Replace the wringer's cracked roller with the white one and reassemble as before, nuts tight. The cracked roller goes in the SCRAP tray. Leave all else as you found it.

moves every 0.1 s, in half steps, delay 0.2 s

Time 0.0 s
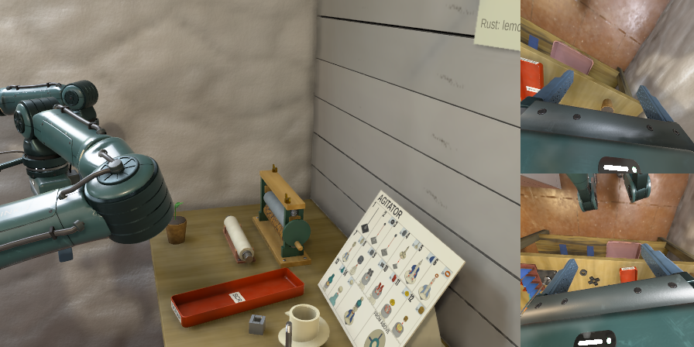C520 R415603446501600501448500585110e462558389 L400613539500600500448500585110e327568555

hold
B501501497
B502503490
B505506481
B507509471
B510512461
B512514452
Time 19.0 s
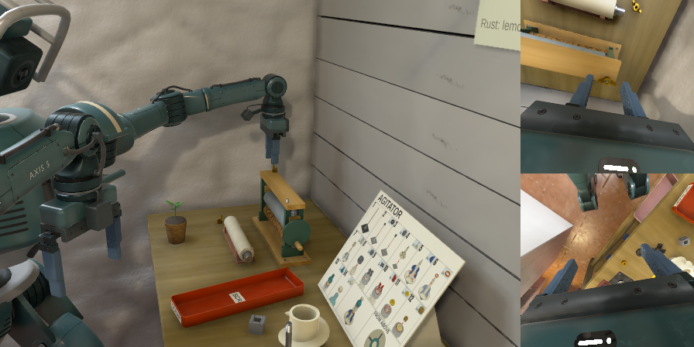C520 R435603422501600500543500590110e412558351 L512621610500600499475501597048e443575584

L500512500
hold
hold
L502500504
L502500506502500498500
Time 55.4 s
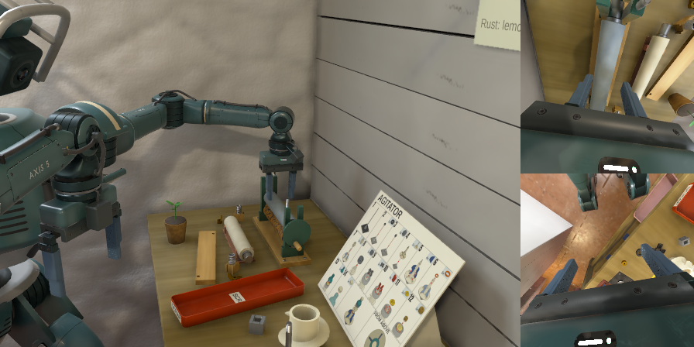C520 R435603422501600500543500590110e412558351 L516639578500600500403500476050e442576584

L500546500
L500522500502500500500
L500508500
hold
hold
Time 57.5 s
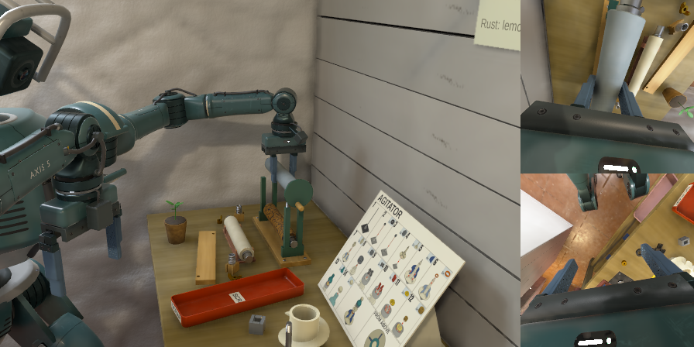C520 R435603422501600500543500590110e412558351 L519620578501600500403501475040e446576583

L569550485496504498500
L569566485498506498500
L563572486498506498500
L546582490496506498500e547518464
L528590493496504498500e533516473
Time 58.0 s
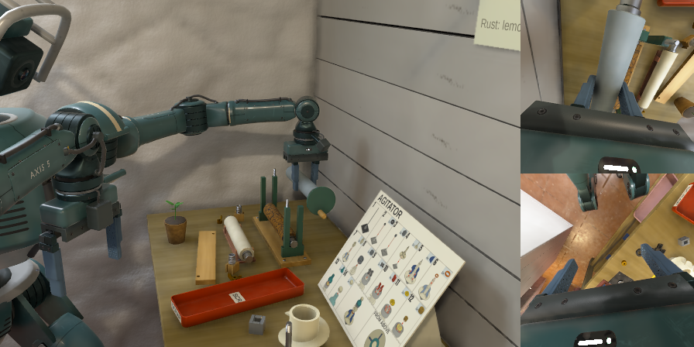C520 R435603422501600500543500590110e412558351 L536632575501600497402500479040e461580573

L512590498498504498500
L504584500498504498500
L498564502498504498500
L498544500
L498518500
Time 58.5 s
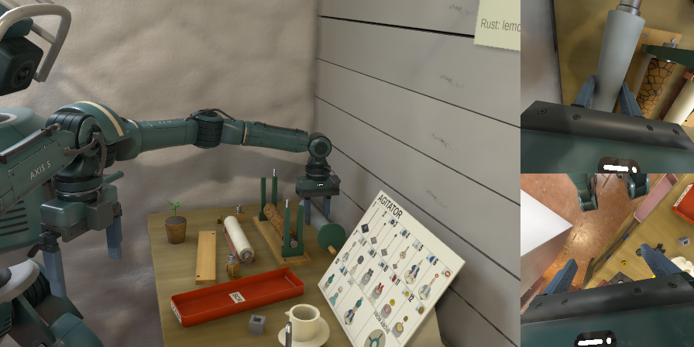C520 R435603422501600500543500590110e412558351 L541654573502600494401501483040e467585568

hold
hold
hold
L500504500
L500514500
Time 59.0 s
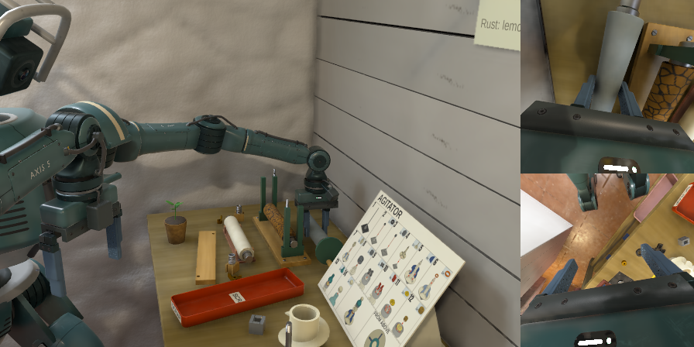C520 R435603422501600500543500590110e412558351 L541661573502600493401501484040e468587567

L500516500
L500506500
L500498500
hold
hold
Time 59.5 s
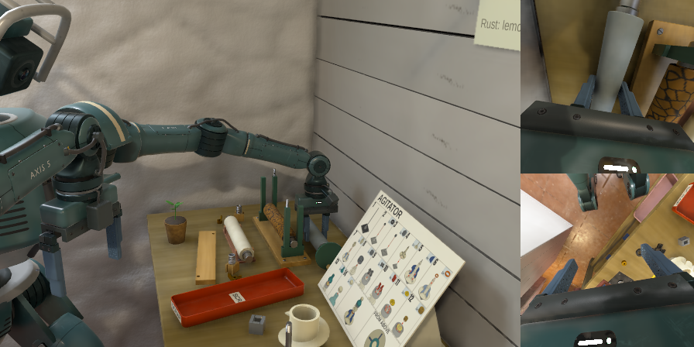C520 R435603422501600500543500590110e412558351 L541665573502600494401501484040e469589566

L500502498498500500510
hold
hold
hold
L498490502
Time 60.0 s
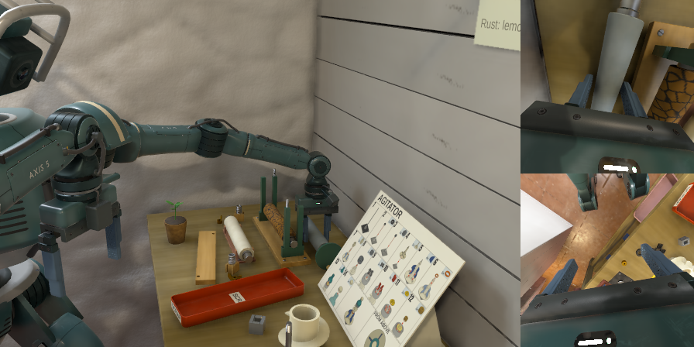C520 R435603422501600500543500590110e412558351 L541665573502600493401501484050e469589565

L498470502
L498444500
L496422500
L480420507502498500500
L455436514504496502500
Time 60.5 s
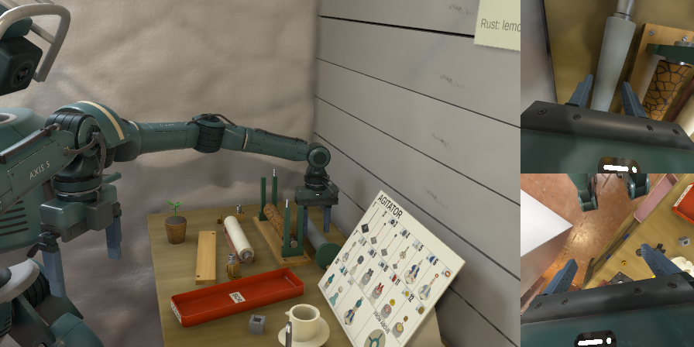C520 R435603422501600500543500590110e412558351 L540655573502600493401501484050e466585569

L429456523506492502500
L411472527506490502500
L413492527506492502500
L429516523504494502500
L453544514502496502500
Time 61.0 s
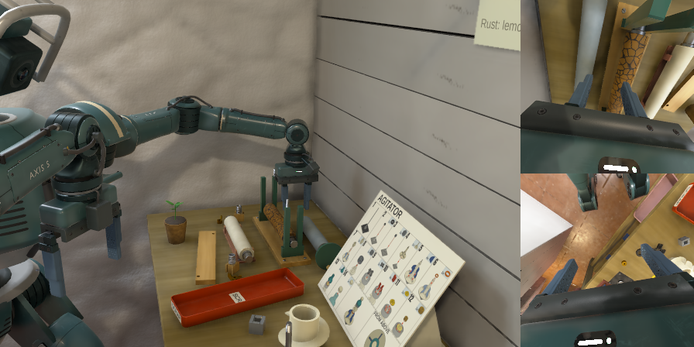C520 R435603422501600500543500590110e412558351 L522644579502600498403501477050e448577582

L478564507
L494566502
L500552500
L500532500
hold
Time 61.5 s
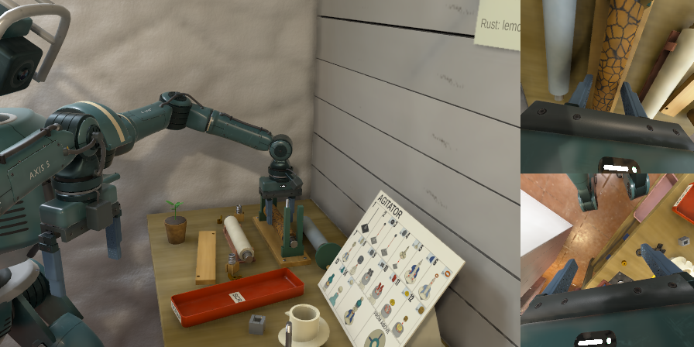C520 R435603422501600500543500590110e412558351 L516658581501600499403501476050e445576583

hold
hold
hold
L500500500502500500460
L500500500502500500460
L500500500500500500460
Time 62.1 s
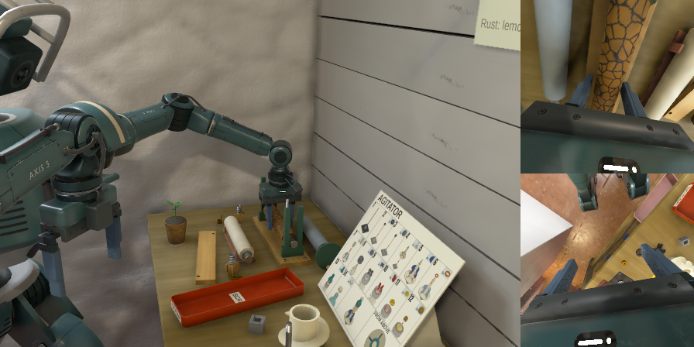C520 R435603422501600500543500590110e412558351 L516659581501600500403501476045e446577583

L502500500500498500490
L502496500500498500490
L502480500500498500490
L502456500
L500430500
L500412500
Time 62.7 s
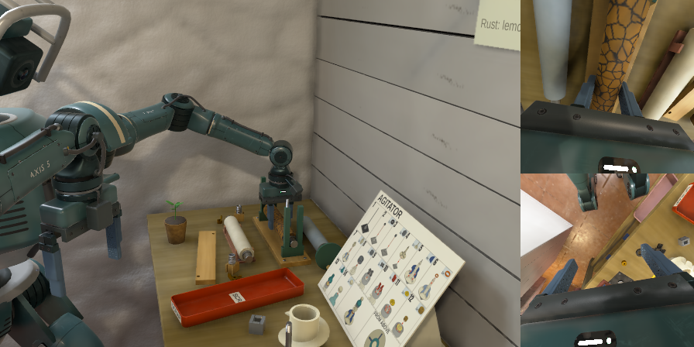C520 R435603422501600500543500590110e412558351 L516658581500600500403500475040e445576583

L500410500e480496509
L500412498
L500412500
L500410498498502500500
L498402494500506500500
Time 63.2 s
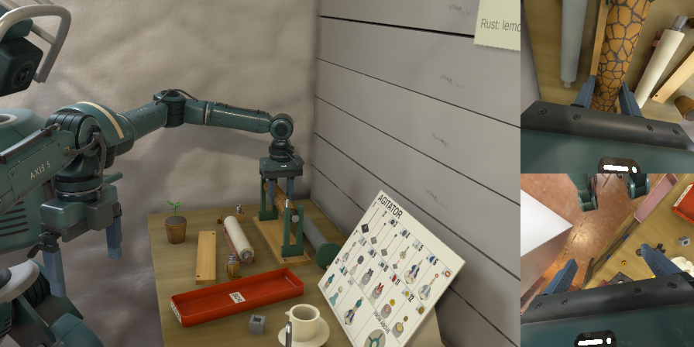C520 R435603422501600500543500590110e412558351 L516636581501600500403501475040e441575585

L495398486500510500500
L489408464500520500500
L482428443500530500500
L475458423500536500500
L471482413500536500500
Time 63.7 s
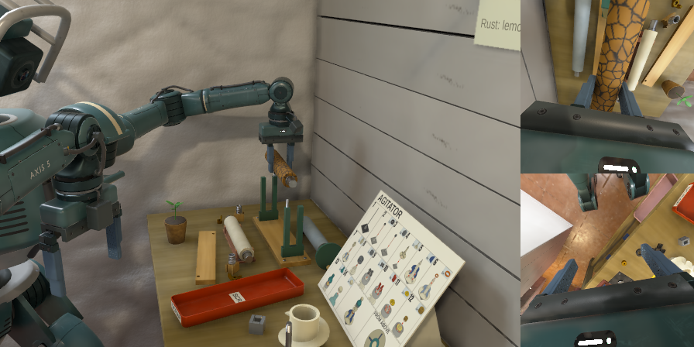C520 R435603422501600500543500590110e412558351 L514613576501600500401501486040e441574585

L468502409500536500500
L468514409498536500500
L471520411498536500500
L471522411498538500500
L470524409500538500500
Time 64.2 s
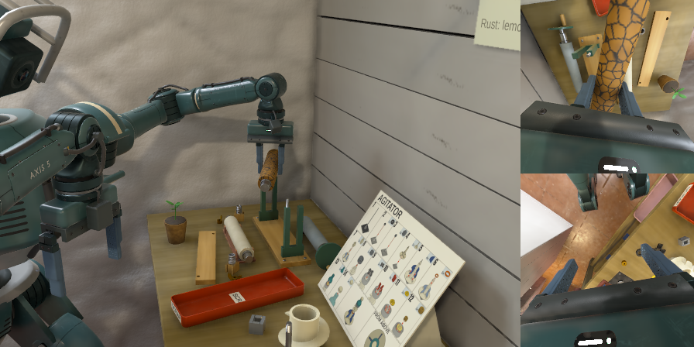C520 R435603422501600500543500590110e412558352 L506612554501600500402501520040e440574585

L468524409500536502500
L469524411500536502500
L471526413498536500500
L471530415498536500500
L471538419500536500500
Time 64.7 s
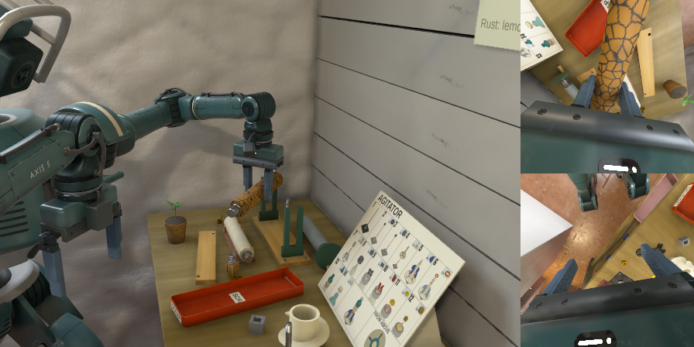C520 R435603422501600500543500590110e412558351 L498619530500600500414500552040e447575582

L475550427500538500500
L477560435500536500500e537516481
L482570447500536500500e535514479
L486578458500536500500e529514483
L491586472498532500500
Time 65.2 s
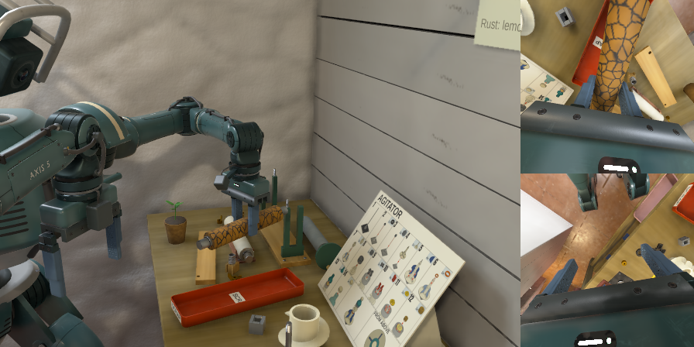C520 R435603422501600500543500590110e412558351 L491633510501600500437500577040e457580576

L493584482500526500500
L496568490500516500500
L498544496
L500518500
hold
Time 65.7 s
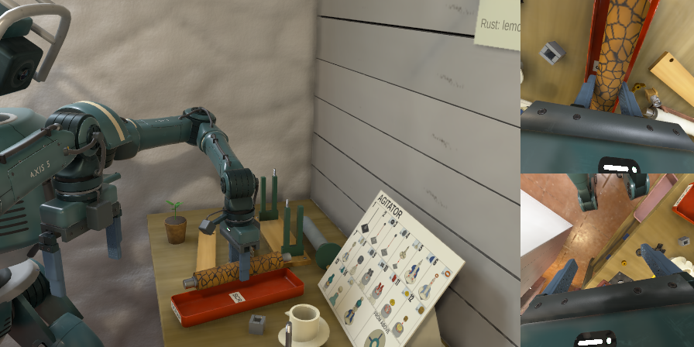C520 R435603422501600500543500590110e412558351 L489655504500600499456501590040e461585573

L500494500
hold
L500496500
L500508500
L500522500500500502500
L498534500
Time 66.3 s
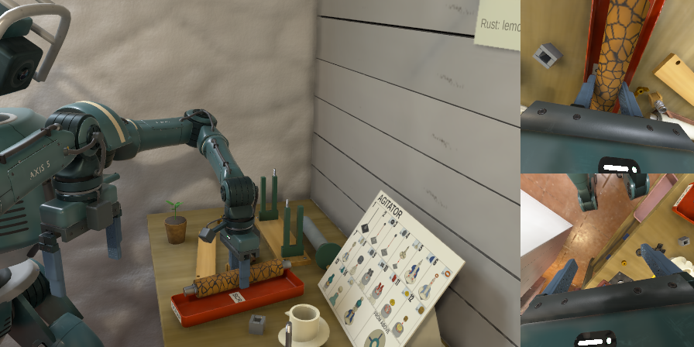C520 R435603422501600500543500590110e412558351 L489657505501600499456501590040e462585573

L498538500
L498530500
L500516502
L500504500
hold
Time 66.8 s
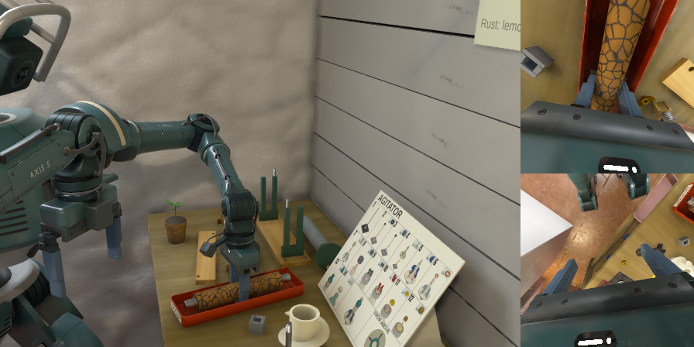C520 R435603422501600500543500590110e412558351 L489667505500600499456501590040e463588571

hold
L500502500500500500511
hold
hold
hold
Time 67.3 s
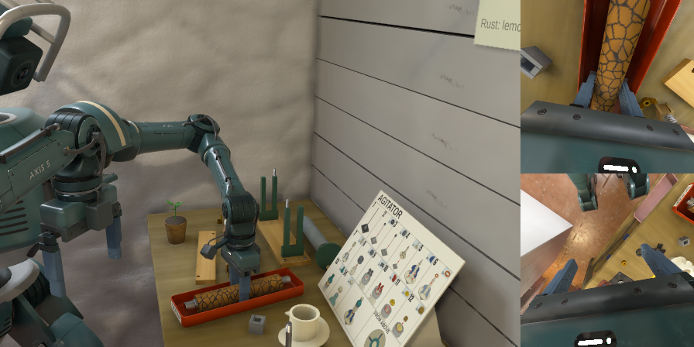C520 R435603422501600500543500590110e412558351 L489667505499600499456501590050e463588571

L498488500
L498466500
L500440500500496498500
L502418500500490498500
L500416506500480500500
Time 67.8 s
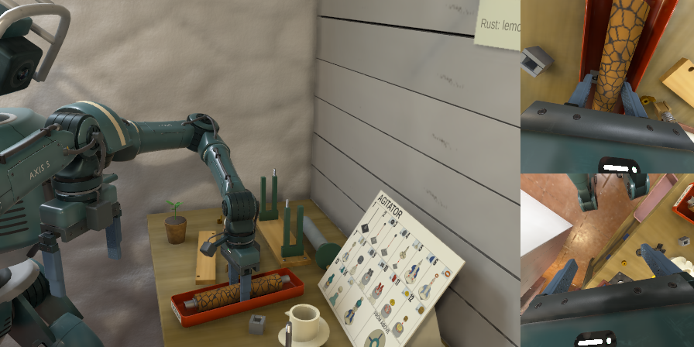C520 R435603422501600500543500590110e412558351 L489664505499600499456501590051e462587572

L501432518500470502500
L499456532500464502500
L500472546500462500500
L500484554500462500500
L500492558500462500500
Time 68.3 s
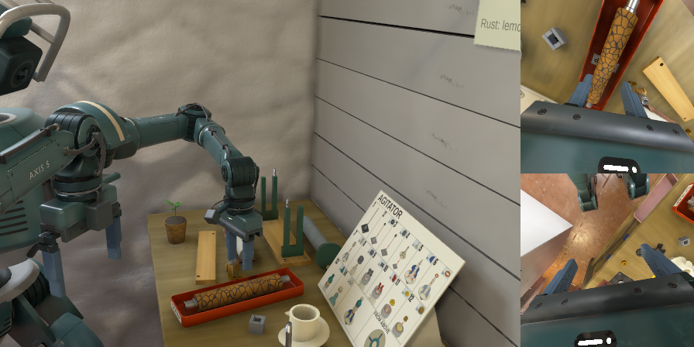C520 R435603422501600500543500590110e412558351 L489645509499600499435501576051e455580578

L502500558502462500500
L500504558502462500500
L500506558500462500500
L500508560500462500500e457486518
L500508558500462500500e460490514
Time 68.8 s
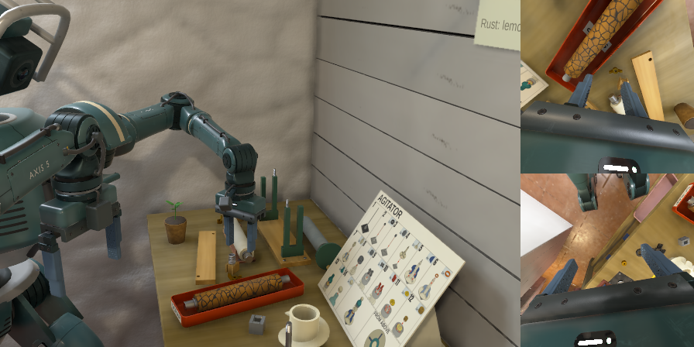C520 R435603422501600500543500590110e412558351 L489644525500600499413500549051e443574584

L500510556500462500500e460490514
L500512558500462500500
L500512558500462500500
L500512558502462500500
L500512556502462500500
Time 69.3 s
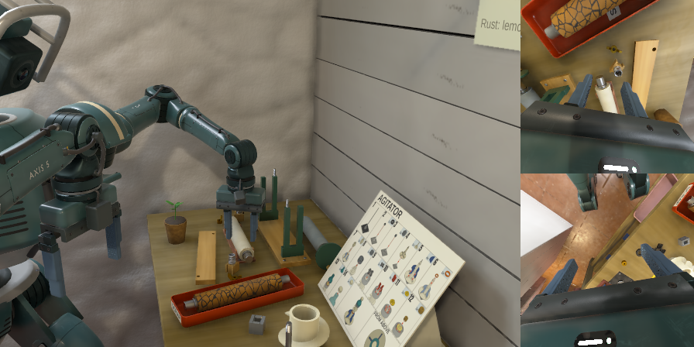C520 R435603422501600500543500590110e412558351 L489647540500600499401500516051e433571587

L500514558500464500500
L500516560500464500500
L500516556500470500500
L500516548500480500500
L499512534500490500500
